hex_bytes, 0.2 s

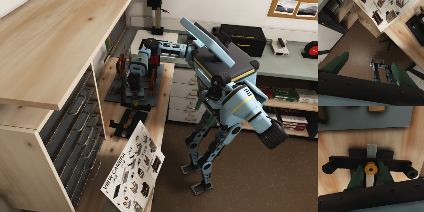R -121 1080 1182, 0 100 0, 100 0 5, 38. L 244 822 825, -24 97 -10, -37 0 93, 110. Base. Camera 1175, 2 68 73, 100 -3 0

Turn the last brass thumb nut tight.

8008008008007FF383A6B800800800800800800000800800800
